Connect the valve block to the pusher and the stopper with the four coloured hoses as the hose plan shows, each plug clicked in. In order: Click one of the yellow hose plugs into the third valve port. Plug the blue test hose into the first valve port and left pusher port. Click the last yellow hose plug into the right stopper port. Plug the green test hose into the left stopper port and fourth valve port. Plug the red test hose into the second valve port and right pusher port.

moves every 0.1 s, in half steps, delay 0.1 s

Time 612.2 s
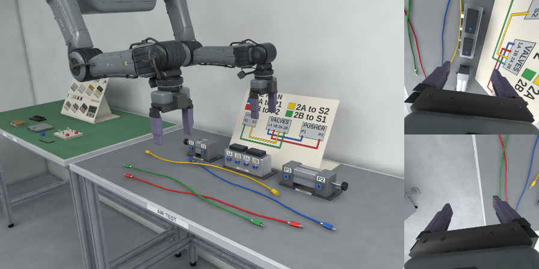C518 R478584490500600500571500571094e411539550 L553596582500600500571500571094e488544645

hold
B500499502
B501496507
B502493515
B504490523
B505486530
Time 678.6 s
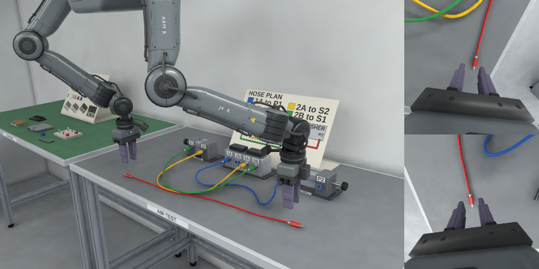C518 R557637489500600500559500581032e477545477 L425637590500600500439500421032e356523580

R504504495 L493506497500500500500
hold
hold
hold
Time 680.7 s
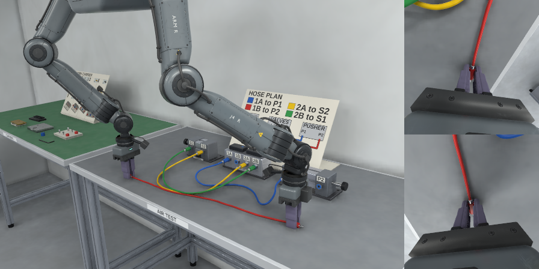C518 R558652488500600500560500580014e486545475 L424652587500600500440500420014e364530579

R501464502500496500500 L507450500500502500500e474482509
R502456503500486500500 L524434500500512500500
R506454501500478500500 L545432498500522500500
R510460503500474500500 L557446497500530500500
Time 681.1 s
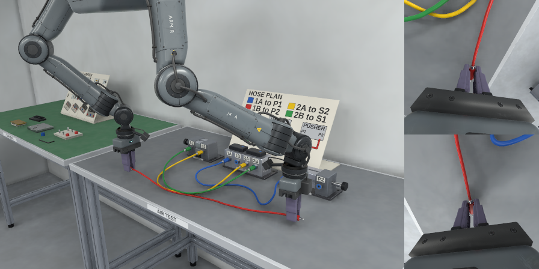C518 R558645488500600500555500583014e482545474 L427642587500600500437500422014e360527581

R508470504501472502500 L557466497500534500500
R507474507501472502500 L557478497500536500500
R510476507500472500500 L555484498500536500500
R511478509500472500500 L555488498500536500500
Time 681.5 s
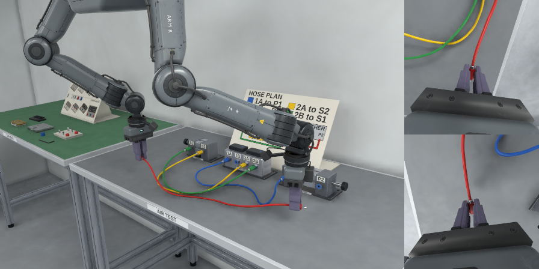C518 R560638489500600500537500593014e482545472 L439633587500600500420500440014e363530588

R514480512500472500500 L555490498500536500500e538524532
R516482513500472500500 L555492498500534500500e540524528
R519484513501472502500 L555494498498534501500e542524517
R519488513501474502500 L555496495497534500500
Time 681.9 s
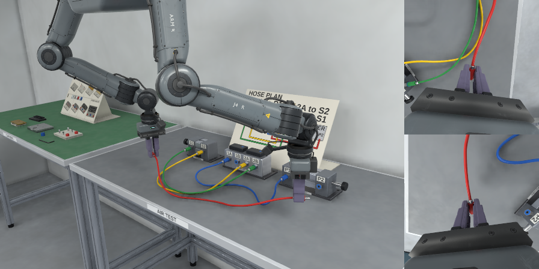C518 R563633491500600500516500599014e484545471 L451631586500600501407500464014e371535595

R519490516500474500500 L557496497499536498500
R520492518500472500500 L555498498500536500500
R522494517500472500500 L555498498500534500500
R522496517500472500500 L555498495498534501500
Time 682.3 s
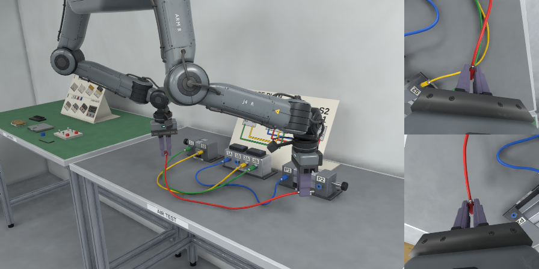C518 R567631495500600500495500600014e490545471 L463630586500600500400500491014e381540598

R522498517500472500500 L555500498500536500500
R522498517501472502500 L555502498500536500500
R522498517501474502500 L555502498500534500500
R522502517500474500500 L557502497497534500500
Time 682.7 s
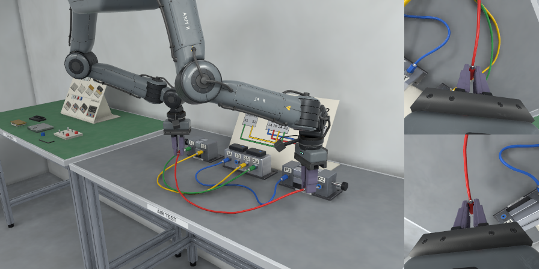C518 R572630499500600500474500596014e497544471 L475630585500600500402500518014e392544599

R522504517500472500500 L553502499500536500500
R522504517500472500500 L553504499500536500500
R522504517500472500500 L556504499500536500500
R522506517500472500500 L559506500500536500500
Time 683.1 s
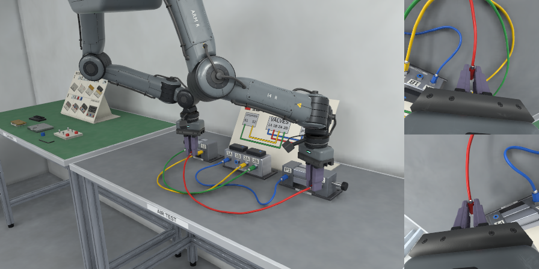C518 R577631502499600500454500589014e505542472 L487631585500600500410500544014e404546600

R523508518500472500500 L562508498500534500500
R524510520502474499500 L563510499498528501500
R524512520502476499500 L562512500497522500500
R523514518500484500500 L553512502499514498500e565490508
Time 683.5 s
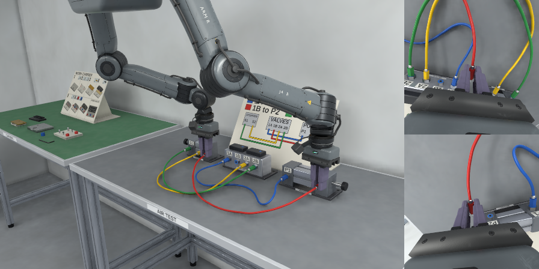C518 R582633506500600500436500577014e513540473 L501633585499600500424499565014e419546601

R519516516500490500500 L544514503500508500500e556490507
R514514512 L532512504
R507510507 L520510501
R503506505 L510506503
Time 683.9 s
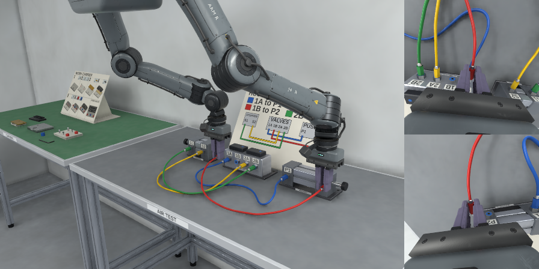C518 R586636510500600500430500571014e519538476 L511636585499600500429500571014e432544601

R501504504 L506502501
L502502499
hold
hold
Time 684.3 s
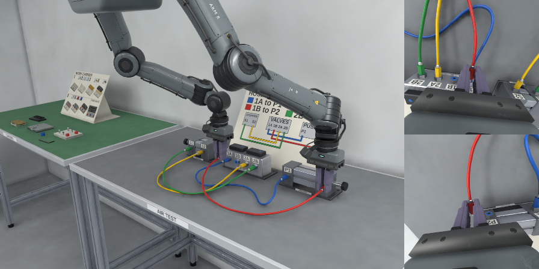C518 R586637510500600500430500571014e520537477 L512637585500600500429500570014e434544601

hold
R485500513 L514500485500502500500
R472502527498498501500 L526502471
R470512531 L531508468502502499500
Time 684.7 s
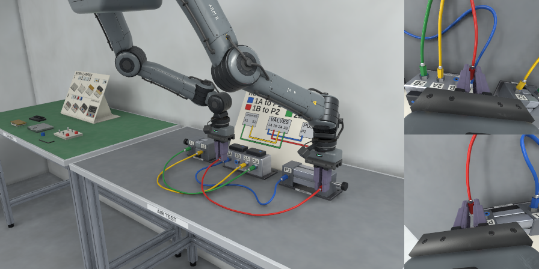C518 R584637513500600500430500571014e519538477 L514637583500600499430500571014e435543601

R478518528 L529518475
R487522524 L522520487500502500500
R500520517 L513518498
R506512513 L512512506
